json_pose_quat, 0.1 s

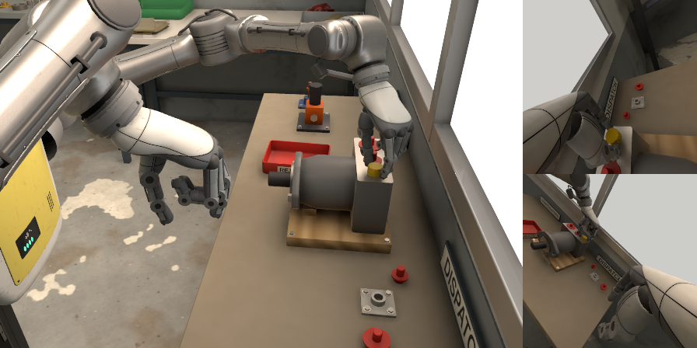R 435 -200 263, 0 0 -100, 100 9 0, 27, tips 14 21 134, 17 81 135, 7 47 80, -11 43 72. L 742 48 165, 0 1 -100, -41 91 1, 16, tips 15 -28 134, 16 -72 136, 7 -48 68, -11 -47 60. Base. Camera 506 -654 595, 3 85 -53, 100 -4 -1
{"right": {"position": [0.435, -0.200, 0.263], "rotation": [0.000, 0.674, 0.739, 0.001], "gripper": 0.027, "thumb": [0.014, 0.021, 0.134], "index": [0.017, 0.081, 0.135], "middle": [0.007, 0.047, 0.080], "ring": [-0.011, 0.043, 0.072]}, "left": {"position": [0.742, 0.048, 0.165], "rotation": [0.000, 0.208, -0.978, -0.003], "gripper": 0.016, "thumb": [0.015, -0.028, 0.134], "index": [0.016, -0.072, 0.136], "middle": [0.007, -0.048, 0.068], "ring": [-0.011, -0.047, 0.060]}, "base": [0.000, 0.000, 0.000]}

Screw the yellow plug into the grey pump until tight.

{"right": {"position": [0.434, -0.200, 0.263], "thumb": [0.013, 0.021, 0.134], "index": [0.016, 0.081, 0.135]}, "left": {"position": [0.741, 0.048, 0.165], "rotation": [0.001, 0.422, -0.906, -0.003], "gripper": 0.020, "thumb": [0.015, -0.025, 0.134], "index": [0.017, -0.075, 0.136]}}
